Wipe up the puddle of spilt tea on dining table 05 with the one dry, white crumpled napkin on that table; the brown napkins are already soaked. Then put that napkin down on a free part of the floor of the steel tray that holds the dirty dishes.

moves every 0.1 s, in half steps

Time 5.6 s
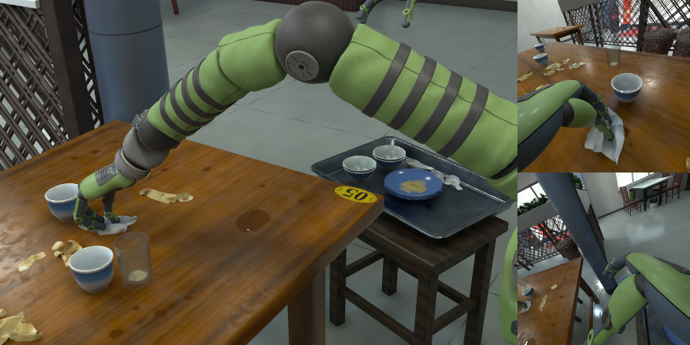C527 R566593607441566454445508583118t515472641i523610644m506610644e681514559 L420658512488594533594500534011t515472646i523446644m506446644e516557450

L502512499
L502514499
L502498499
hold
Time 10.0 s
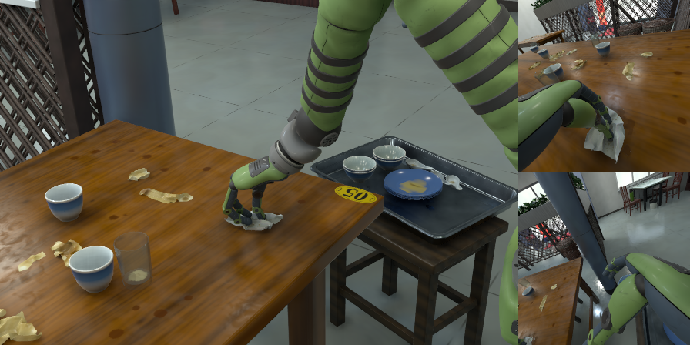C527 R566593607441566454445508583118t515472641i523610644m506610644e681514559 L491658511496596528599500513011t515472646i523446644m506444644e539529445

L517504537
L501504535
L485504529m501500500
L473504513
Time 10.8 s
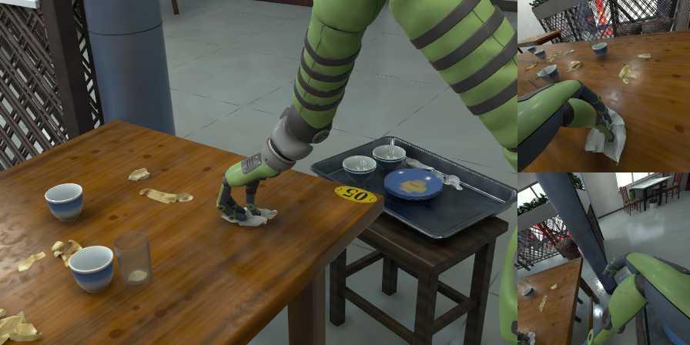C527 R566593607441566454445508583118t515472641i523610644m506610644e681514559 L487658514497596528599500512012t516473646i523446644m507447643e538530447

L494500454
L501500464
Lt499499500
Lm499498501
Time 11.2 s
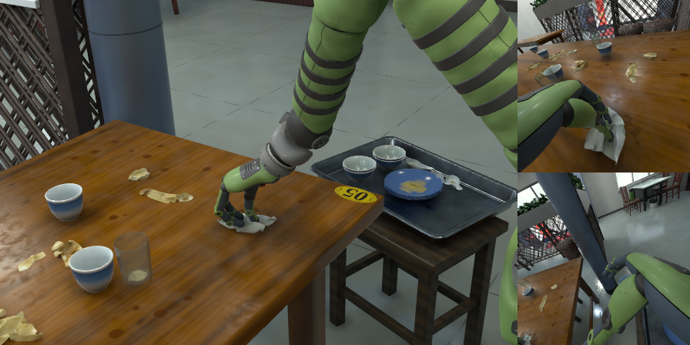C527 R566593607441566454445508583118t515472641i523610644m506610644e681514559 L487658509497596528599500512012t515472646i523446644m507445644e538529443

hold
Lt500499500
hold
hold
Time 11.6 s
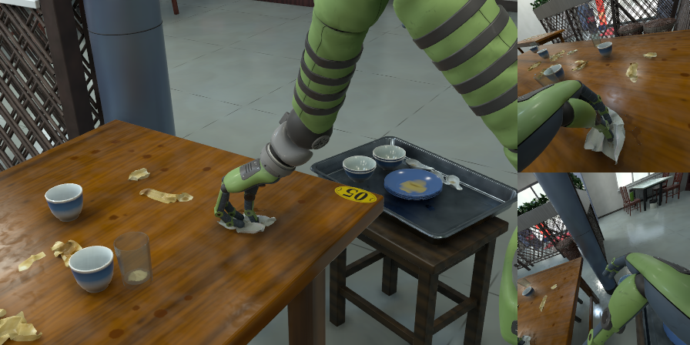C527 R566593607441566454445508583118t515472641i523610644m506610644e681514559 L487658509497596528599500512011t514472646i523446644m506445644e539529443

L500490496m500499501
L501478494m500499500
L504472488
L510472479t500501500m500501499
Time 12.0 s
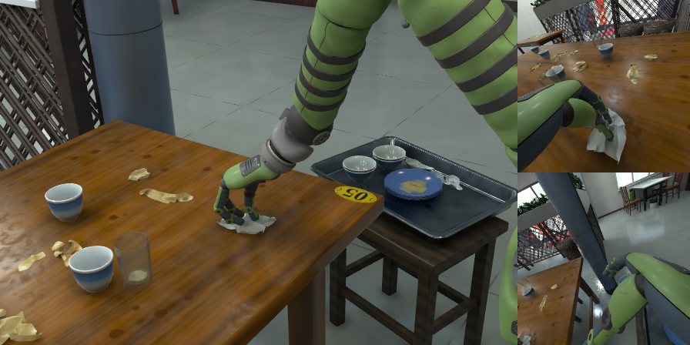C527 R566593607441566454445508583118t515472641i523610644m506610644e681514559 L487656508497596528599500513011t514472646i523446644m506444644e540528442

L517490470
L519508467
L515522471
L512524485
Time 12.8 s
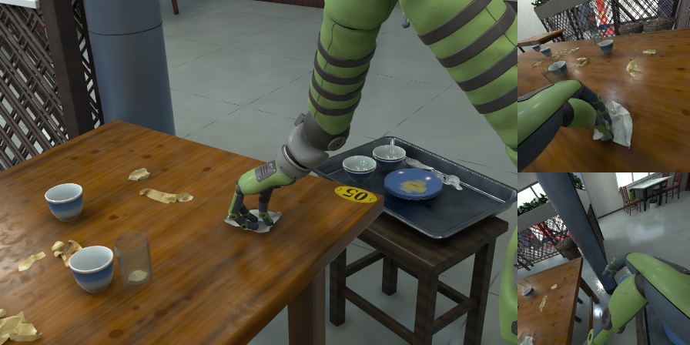C527 R566593607441566454445508583118t515472641i523610644m506610644e681514559 L495658508497596528599500513011t514472646i523446644m506445643e540527442

L519500585t501500500
L487500584
L454500565m501500500
L433500540
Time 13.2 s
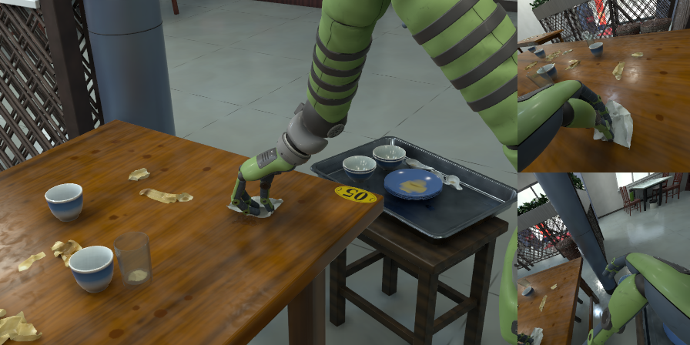C527 R566593607441566454445508583118t515472641i523610644m506610644e681514559 L493658520497596528599499513012t515473646i523446644m506446643e540530451

L424500504
L430500471m500500501
L450500444
L478500429
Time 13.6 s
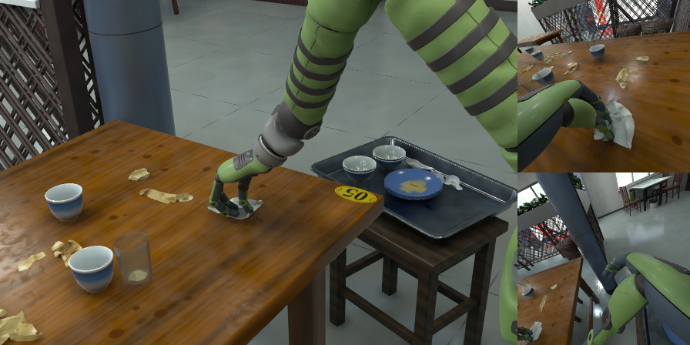C527 R566593607441566454445508583118t515472641i523610644m506610644e681514559 L484658519497596528599499513011t516473646i523446644m507447643e537532450

L510500430t499499500
L538500440m499498501
L557500466
L566500491
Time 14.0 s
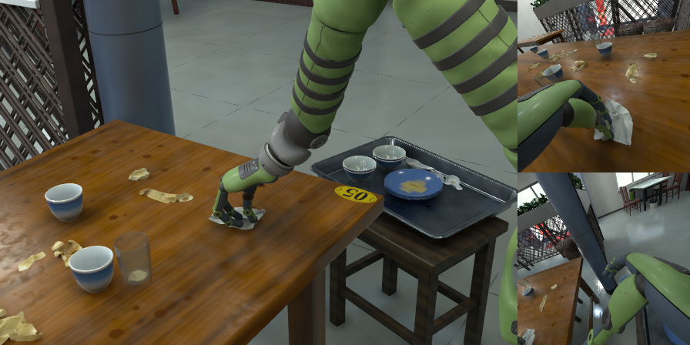C527 R566593607441566454445508583118t515472641i523610644m506610644e681514559 L487658509496596528599500513011t515472646i523446644m506445644e539529444

L558500520
L545502540e502504525
L521502551
L498502553
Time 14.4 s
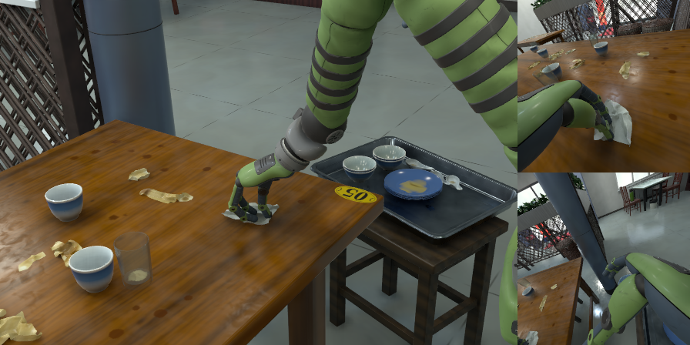C527 R566593607441566454445508583118t515472641i523610644m506610644e681514559 L493658514497596528599500513011t515472646i523446644m505446644e540529446

L475500539m501500500
L460500526
L456500502
L460500483t501500500
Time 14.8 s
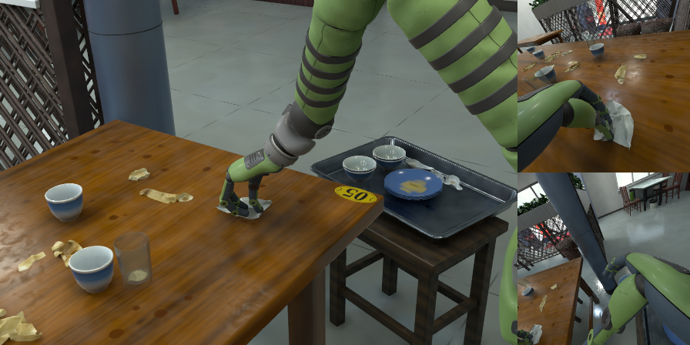C527 R566593607441566454445508583118t515472641i523610644m506610644e681514559 L488658519497596528599499513012t515473646i523446644m506446643e538531450

L474500467m500499501
L487498458
L496488467m500498501
L497478481t499499500
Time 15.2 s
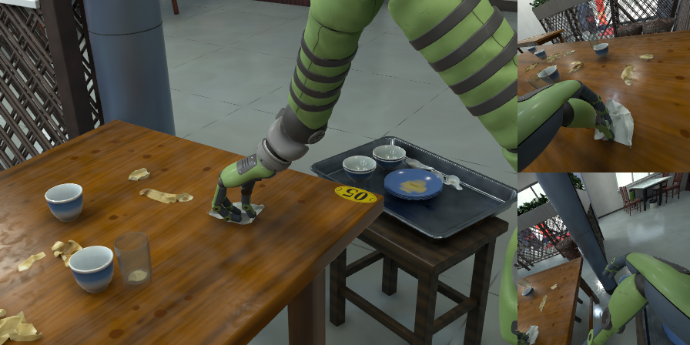C527 R566593607441566454445508583118t515472641i523610644m506610644e681514559 L485658513497596528599500513012t516473646i523446644m506445644e538530446

L477470505t499500500
L457472525m500501500
L438490540
L431508544
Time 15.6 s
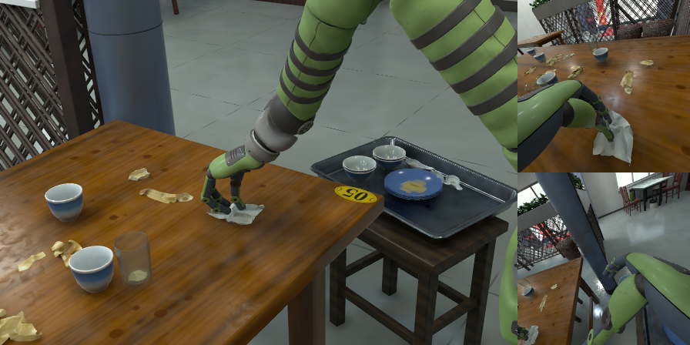C527 R566593607441566454445508583118t515472641i523610644m506610644e681514559 L479655517497596528599499513012t515473646i523446644m506445644e538530447

L444520536
L467524519
L509518480
L544510443
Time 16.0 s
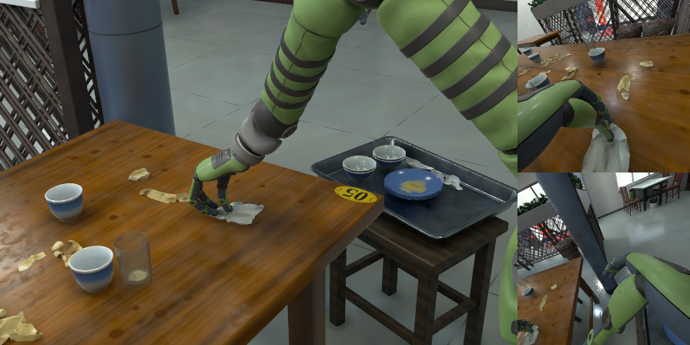C527 R566593607441566454445508583118t515472641i523610644m506610644e681514559 L474658519497596528599500513011t515473646i523446644m506446644e535534451

L567504419
L575502417
L582500438m499500500
L587500468
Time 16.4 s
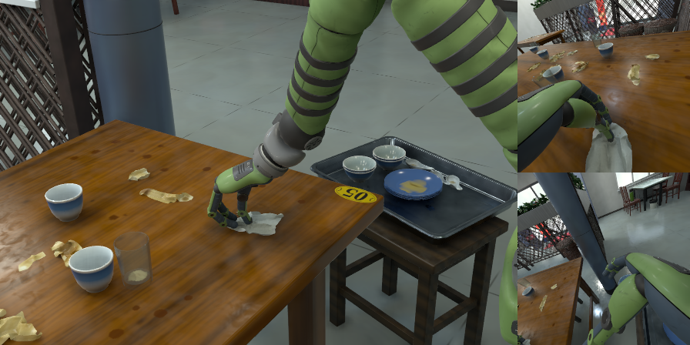C527 R566593607441566454445508583118t515472641i523610644m506610644e681514559 L485658508496596528599500513011t515472646i523446644m506446644e538530443

L584500505
L571500537
L544500562e500508538
L514502574
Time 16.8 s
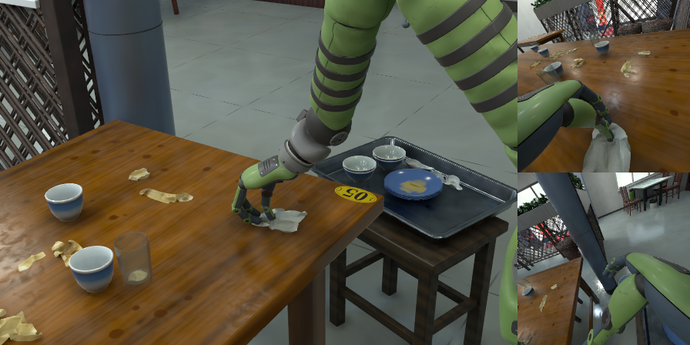C527 R566593607441566454445508583118t515472641i523610644m506610644e681514559 L495658513497596528599500513011t515472646i523446644m506446644e540528445

L481500567m501499500
L454500551m501499500
L439500523
L432500494
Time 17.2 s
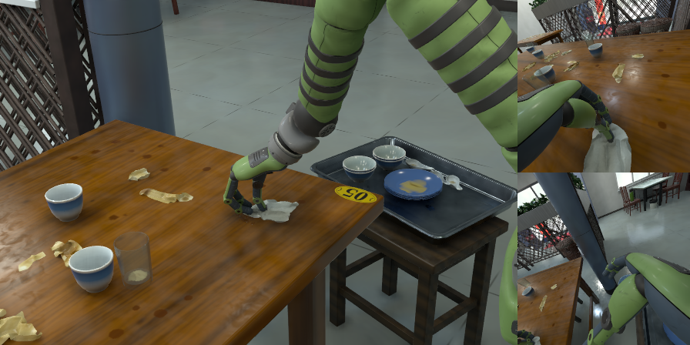C527 R566593607441566454445508583118t515472641i523610644m506610644e681514559 L489658521497596528599499513012t515473646i523446644m506446643e538531450

L444500465t501499500
L463500445
L493500438t500498500
L519500440
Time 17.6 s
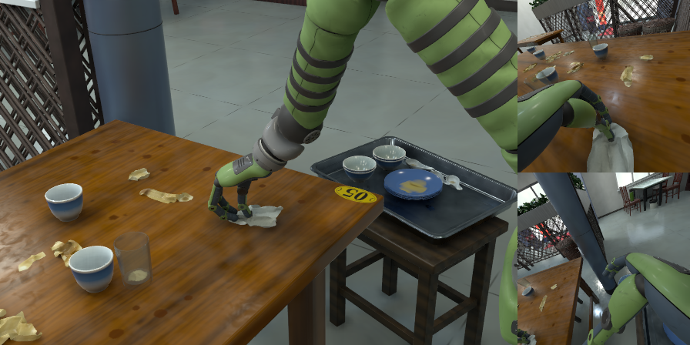C527 R566593607441566454445508583118t515472641i523610644m506610644e681514559 L484658514497596528599500513011t516472646i523446644m506446643e537531447

L540500458
L551500479t499500500
L553500504m499499501
L544500524t499501500
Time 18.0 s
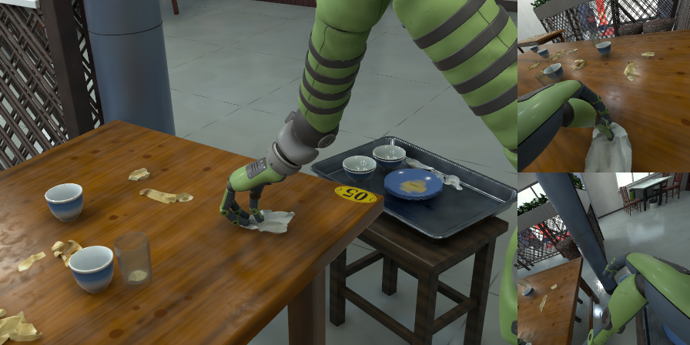C527 R566593607441566454445508583118t515472641i523610644m506610644e681514559 L490658511496596528599500513011t515471646i523446644m506445644e539529444

L526500538
L509500544m500500501
L489500538t499501500m500501501
L474500526
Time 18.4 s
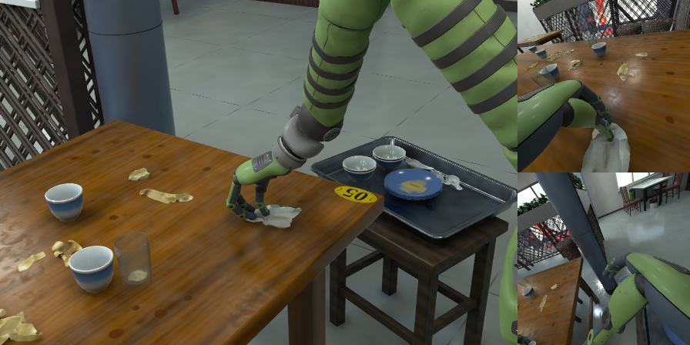C527 R566593607441566454445508583118t515472641i523610644m506610644e681514559 L492658516497596528599500513011t514472646i523446644m506446644e539530447

L464500488t500501500
L457500447m501498501
L455500410
L453500390m501497501
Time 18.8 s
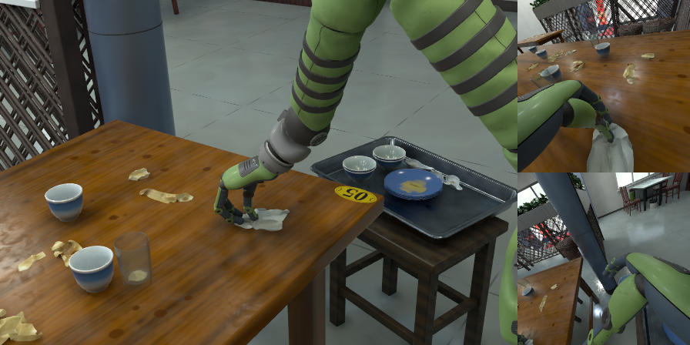C527 R566593607441566454445508583118t515472641i523610644m506610644e681514559 L485658510497596528599500513012t515473646i523446644m506447644e538530445

L453500383
L454500384t500499500
L459502395
L468500413
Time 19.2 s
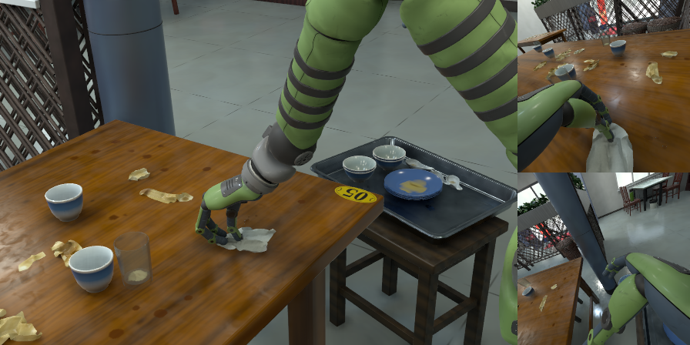C527 R566593607441566454445508583118t515472641i523610644m506610644e681514559 L479658493497596528599500513011t515473646i523446644m507446644e538528434

L478500440m499498500
Lt500499500
hold
Lm500498501
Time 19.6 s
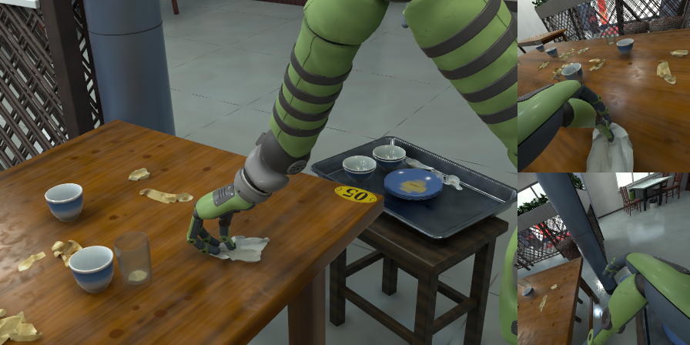C527 R566593607441566454445508583118t515472641i523610644m506610644e681514559 L476658488497596528599500513011t515472646i523446644m506445643e538528430

L501500497
hold
Lm500499501
L502490499
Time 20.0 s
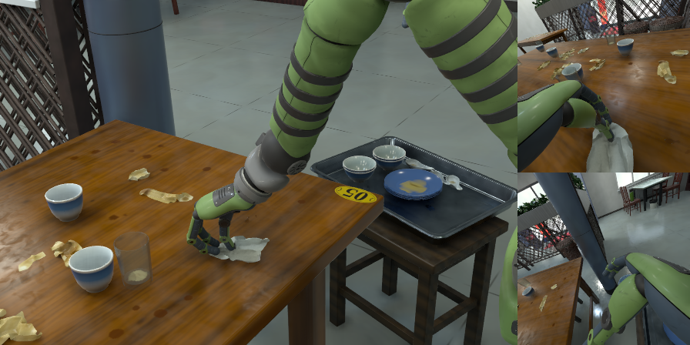C527 R566593607441566454445508583118t515472641i523610644m506610644e681514559 L476658488497596528599500513011t515472646i523446644m506445644e538528430

L507478500
L528472503
L551472510m500501500
L574488515
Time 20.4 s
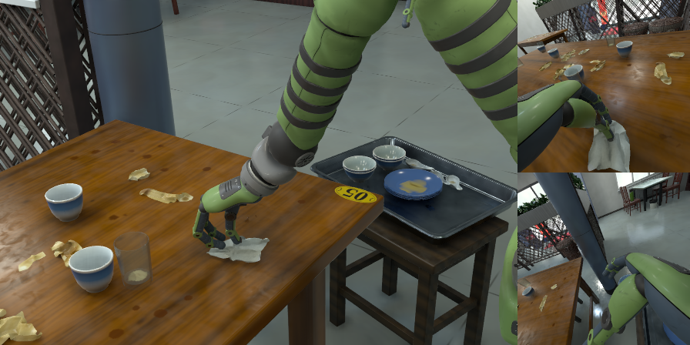C527 R566593607441566454445508583118t515472641i523610644m506610644e681514559 L481655488497596528599500513011t515472646i523446644m506445644e541526429

L582508517m500501499
L565520513
L543526511
L514520529
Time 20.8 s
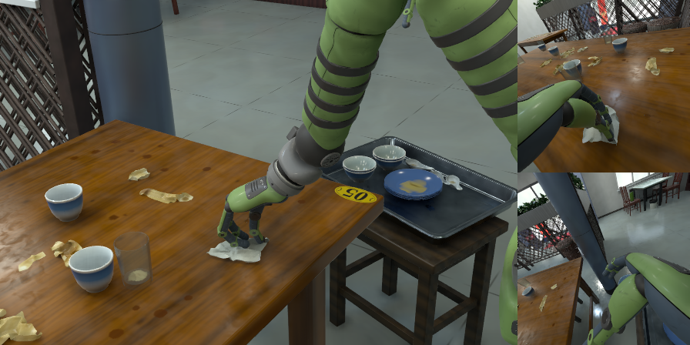C527 R566593607441566454445508583118t515472641i523610644m506610644e681514559 L490657490497596528599500513011t515472646i523446644m506445643e542525430

L495510555e476520537
L482504580e477522550
L477500593t500501500
L479500594
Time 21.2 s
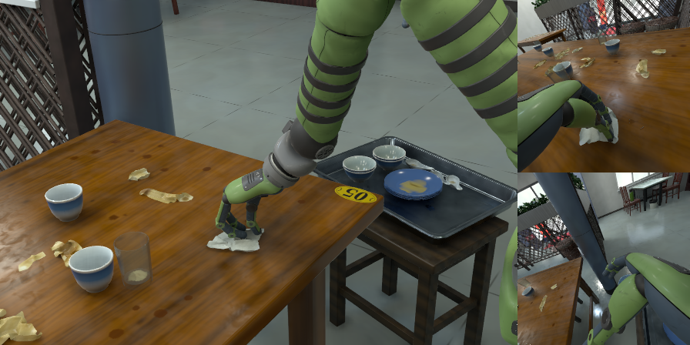C527 R566593607441566454445508583118t515472641i523610644m506610644e681514559 L488658502497596528599500513011t515472646i523446644m506446643e539528437

L482500587
L490500580m500499501
L499500572
L517500560t501500500
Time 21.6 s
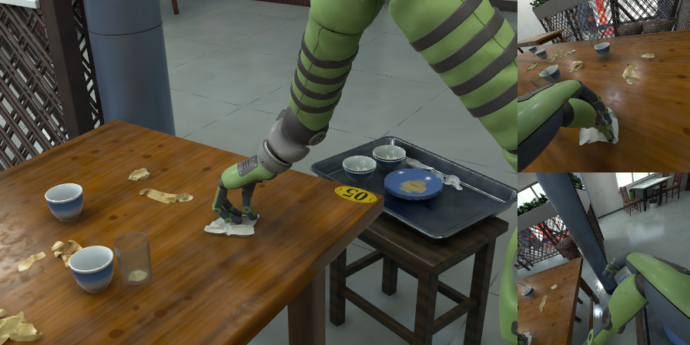C527 R566593607441566454445508583118t515472641i523610644m506610644e681514559 L486658514497596528599500513011t514473646i523446644m506446643e537530445

L535500547
L542500521
L539502494m501500501
L519502474
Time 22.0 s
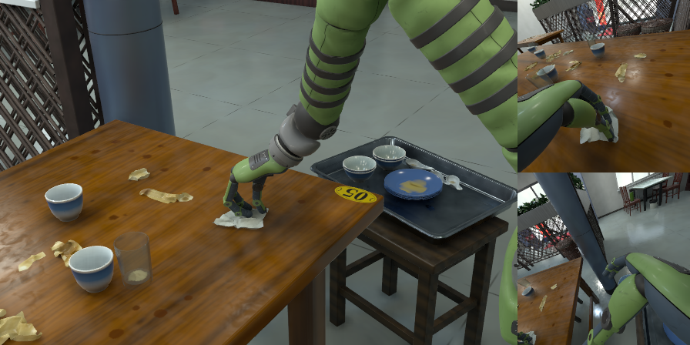C527 R566593607441566454445508583118t515472641i523610644m506610644e681514559 L491658517497596528599500513011t515472646i523446644m507445644e539530449

L494502461
L471502469
L457500485
L472500508t499500500m499498501
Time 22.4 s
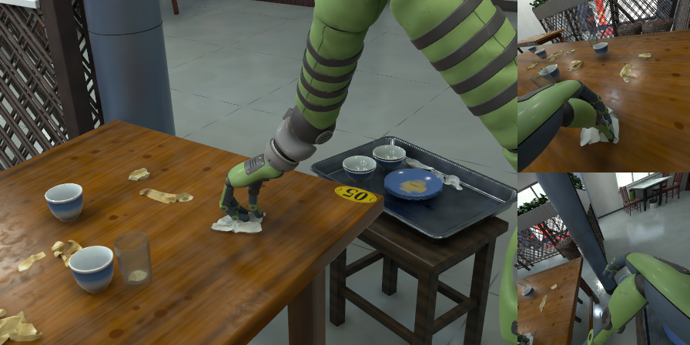C527 R566593607441566454445508583118t515472641i523610644m506610644e681514559 L488658514497596528599500513011t516473646i523446644m507447643e538530446

L493500523
L518500517m499497501
L526500500m500497501
L510502479
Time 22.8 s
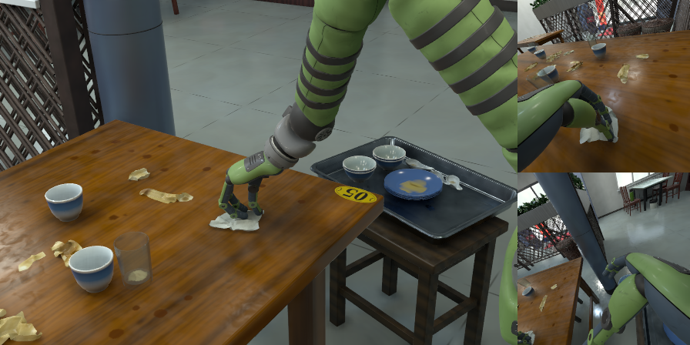C527 R566593607441566454445508583118t515472641i523610644m506610644e681514559 L489658516497596528599500513012t515472646i523446644m506444644e538530448

L488502463
L474502445
L473500427
L478500414
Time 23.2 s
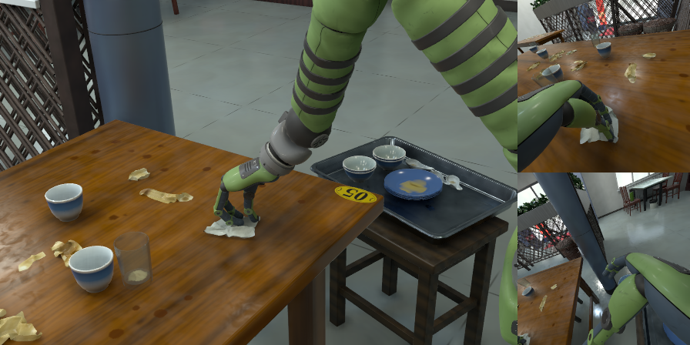C527 R566593607441566454445508583118t515472641i523610644m506610644e681514559 L486658509497596528599500513012t515473646i523446644m506445643e538530444

L484500408
L488502415t499499500
L491502430
L495502451
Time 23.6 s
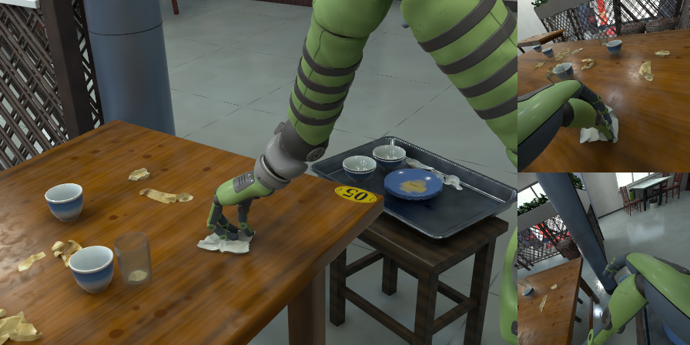C527 R566593607441566454445508583118t515472641i523610644m506610644e681514559 L484658497497596528599500513012t515473646i523446644m506445644e539528436

hold
Lm501499501
hold
hold
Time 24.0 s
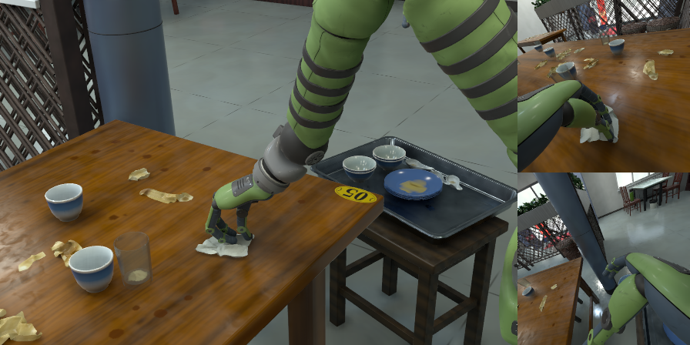C527 R566593607441566454445508583118t515472641i523610644m506610644e681514559 L484658495497596528599500513011t515473646i523446644m507445644e539527434

hold
L500490496t500505500i500494500m499494501
L500478496t500512500i500489500m499486501
L496470493t500518500i500487500m499482501
